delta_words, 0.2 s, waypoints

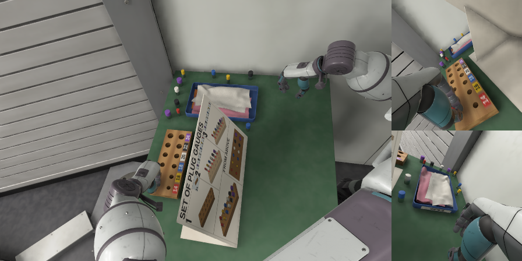R 268 857 689, 1 100 1, -74 0 67, 36, tips 21 29 154, 30 86 154, 6 86 155. L -270 885 342, -7 100 6, -17 4 -99, 0, tips 21 -46 153, 29 -59 154, 6 -70 156. Base. Camera 945, -12 84 53, 99 14 0

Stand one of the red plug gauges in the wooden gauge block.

R right 0t500500499i500500500m500500500 L down 5t503480493i501510496m501511495 B500500500
